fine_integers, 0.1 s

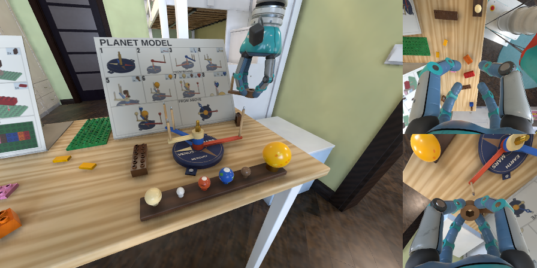R 530 -124 148, -2 5 -100, 95 31 0, 23, tips 0 -18 123, 18 0 122, 0 18 123, -18 0 123. L 310 205 315, -1 0 -100, -41 -91 0, 42, tips 0 27 123, 27 0 123, 0 -28 123, -28 0 123. Base. Head 0 31. Camera 168 0 240, 86 0 -51, 0 -100 0
52967,-12352,14783,-18162,-25047,-445,2316,0,-1829,12269,1848,0,12248,0,1826,12304,-1824,0,12292,31001,20454,31496,30706,-6499,-104,4200,0,2741,12332,2728,0,12276,0,-2799,12310,-2753,0,12292,0,0,0,-10,5384

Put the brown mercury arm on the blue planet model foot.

53029,-10100,15297,-13166,-28263,-374,834,0,-598,11649,111,0,11316,0,-107,11281,97,0,11261,30997,20475,31491,30702,-6497,-105,4228,0,2707,12321,2788,0,12272,0,-2799,12310,-2762,0,12287,1,0,4,-1,5383
